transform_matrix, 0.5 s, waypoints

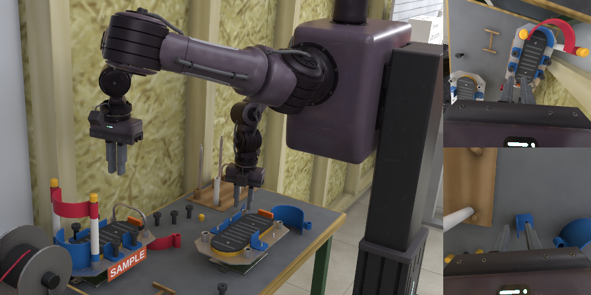R 390 -169 36, 0 0 -100, -96 -27 0, 29. L 468 295 278, 0 0 -100, 99 17 0, 13. Base. Camera -336 1147 760, 49 -80 -34, -84 -54 5
right matrix: 0.269 -0.963 0.004 0.390 -0.963 -0.269 -0.005 -0.169 0.005 -0.003 -1.000 0.036; gripper: 0.029
left matrix: -0.172 0.985 0.000 0.468 0.985 0.172 -0.003 0.295 -0.002 -0.001 -1.000 0.278; gripper: 0.013
base: 0.000 0.000 0.000

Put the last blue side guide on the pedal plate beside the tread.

right matrix: 0.270 -0.963 0.005 0.389 -0.963 -0.270 -0.004 -0.168 0.005 -0.004 -1.000 0.026; gripper: 0.000
left matrix: -0.172 0.985 0.000 0.467 0.985 0.172 -0.002 0.295 -0.002 -0.001 -1.000 0.278
